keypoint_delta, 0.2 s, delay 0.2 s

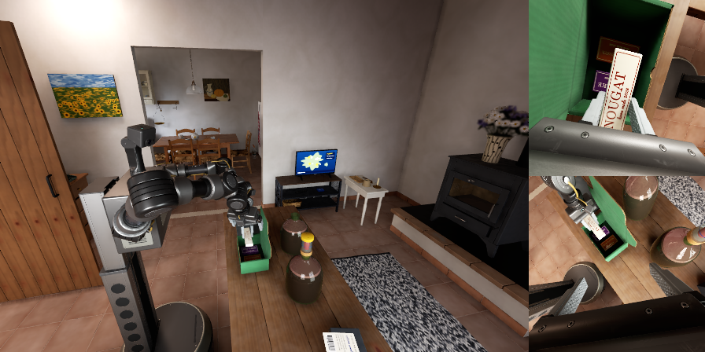R -72 544 801, 12 88 45, 97 0 -25, 110. L -99 817 1098, 4 98 -20, -98 0 -20, 41. Base. Camera 930, 0 37 93, 100 0 0

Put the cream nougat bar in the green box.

R500500500 L511503448505500500497499498 B500500500
